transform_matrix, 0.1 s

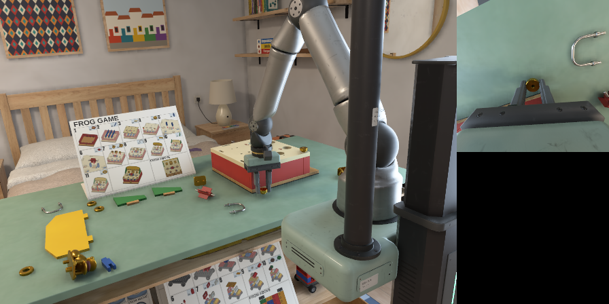R 416 63 29, 0 0 -100, 25 97 0, 26. Base. Camera -510 645 502, 86 -43 -29, -46 -88 -7
matrix: -0.968 0.253 -0.003 0.416 0.253 0.968 -0.001 0.063 0.002 -0.001 -1.000 0.029; gripper: 0.026
base: 0.000 0.000 0.000

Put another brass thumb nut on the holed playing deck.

matrix: -0.962 0.274 -0.001 0.417 0.274 0.962 0.000 0.063 0.001 -0.001 -1.000 0.070; gripper: 0.015
